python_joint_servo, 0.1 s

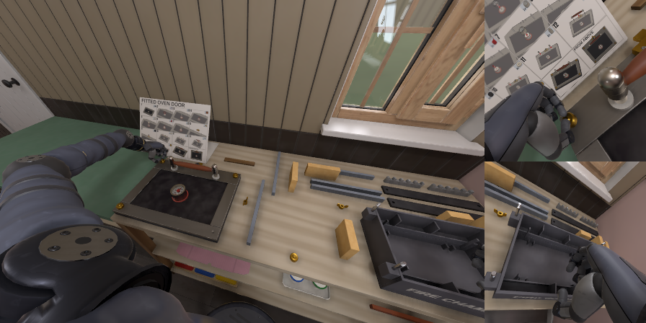R joints 6 73 3 132 55 -83 48, 440 -361 182, 0 0 -100, 99 -16 0, 18, tips 17 24 106, 17 70 107, 7 44 74, -10 40 66, -21 39 60. L joints 45 80 -64 54 118 -40 -39, 481 701 41, 0 0 -100, -100 -7 0, 0, tips 18 -36 105, 19 -57 107, 6 -44 74, -10 -40 66, -21 -39 59. Torso joints 659. Base. Head 28 42. Camera 124 39 597, 66 35 -67, 47 -88 0
right.servo_j([0.100, 1.270, 0.047, 2.305, 0.959, -1.450, 0.832])
right.gripper.move(0.018)
right.move_thumb(0.017, 0.024, 0.106)
right.move_index(0.017, 0.070, 0.107)
right.move_middle(0.007, 0.044, 0.074)
right.move_ring(-0.010, 0.040, 0.066)
right.move_little(-0.021, 0.039, 0.060)
left.servo_j([0.789, 1.400, -1.111, 0.936, 2.068, -0.692, -0.681])
left.gripper.move(0.000)
left.move_thumb(0.018, -0.036, 0.105)
left.move_index(0.019, -0.057, 0.107)
left.move_middle(0.006, -0.044, 0.074)
left.move_ring(-0.010, -0.040, 0.066)
left.move_little(-0.021, -0.039, 0.059)
torso.move(0.659)
base.move(0.000, 0.000, 0.000)
head.move(0.488, 0.735)

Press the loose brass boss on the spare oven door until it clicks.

right.servo_j([0.104, 1.270, 0.044, 2.305, 0.958, -1.451, 0.833])
right.move_thumb(0.016, 0.024, 0.107)
right.move_index(0.017, 0.069, 0.107)
right.move_middle(0.007, 0.043, 0.074)
left.servo_j([0.778, 1.389, -1.108, 0.922, 2.079, -0.685, -0.696])
left.gripper.move(0.002)
left.move_thumb(0.017, -0.034, 0.106)
left.move_index(0.018, -0.060, 0.108)
head.move(0.486, 0.735)
